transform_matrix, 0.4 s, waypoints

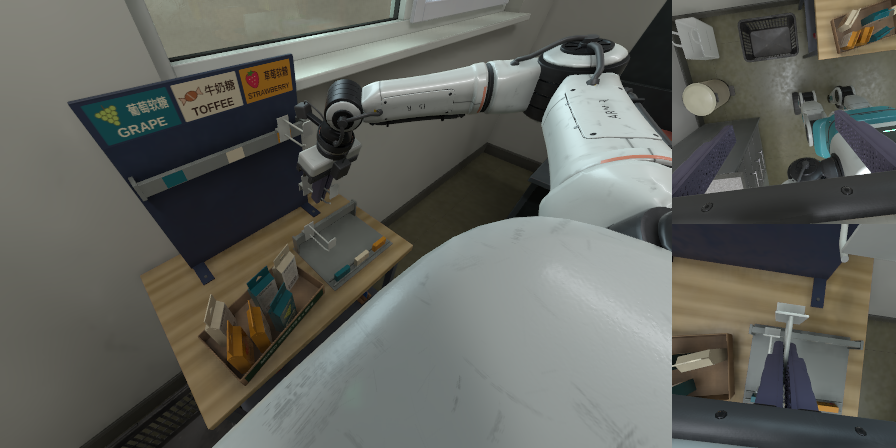R 508 -356 207, 33 -1 -94, -2 -100 0, 4. L 257 270 626, 0 0 -100, 0 -100 0, 128. Base. Head -44 47. Camera 128 -55 618, 50 -47 -73, -69 -72 0
right matrix: 0.942 -0.022 0.335 0.508 -0.020 -1.000 -0.009 -0.356 0.335 0.002 -0.942 0.207; gripper: 0.004
left matrix: 1.000 0.001 0.000 0.257 0.001 -1.000 0.000 0.270 0.000 0.000 -1.000 0.626; gripper: 0.128
base: 0.000 0.000 0.000
head: -0.760 0.816

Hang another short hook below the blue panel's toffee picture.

right matrix: 0.946 -0.023 0.323 0.558 -0.022 -1.000 -0.007 -0.252 0.323 -0.001 -0.946 0.316; gripper: 0.000
left matrix: 1.000 0.001 0.001 0.257 0.001 -1.000 -0.001 0.270 0.001 0.001 -1.000 0.626
base: 0.000 0.000 -0.001
